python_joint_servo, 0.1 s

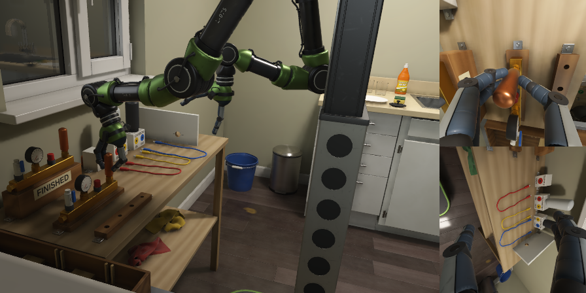R joints -31 -24 132 2 -111 31, 351 -108 1048, 61 0 -80, 80 0 61, 126, tips 0 -75 146, 12 74 147, -12 74 147. L joints -10 25 56 2 -110 4, 570 127 907, 18 -3 -98, -98 11 -18, 16, tips 0 16 143, 12 -16 145, -12 -19 146. Torso joints 813. Base. Camera -87 1045 1377, 28 -90 -34, -95 -32 5
right.servo_j([-0.534, -0.413, 2.306, 0.029, -1.930, 0.542])
right.gripper.move(0.126)
right.move_thumb(0.000, -0.075, 0.146)
right.move_index(0.012, 0.074, 0.147)
right.move_middle(-0.012, 0.074, 0.147)
left.servo_j([-0.182, 0.440, 0.972, 0.042, -1.927, 0.065])
left.gripper.move(0.016)
left.move_thumb(0.000, 0.016, 0.143)
left.move_index(0.012, -0.016, 0.145)
left.move_middle(-0.012, -0.019, 0.146)
torso.move(0.813)
base.move(0.000, 0.000, 0.000)

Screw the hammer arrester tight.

left.servo_j([-0.207, 0.434, 0.983, -0.214, -1.890, -0.449])
left.gripper.move(0.002)
left.move_thumb(0.000, -0.008, 0.131)
left.move_index(0.012, 0.003, 0.137)
left.move_middle(-0.012, 0.004, 0.136)
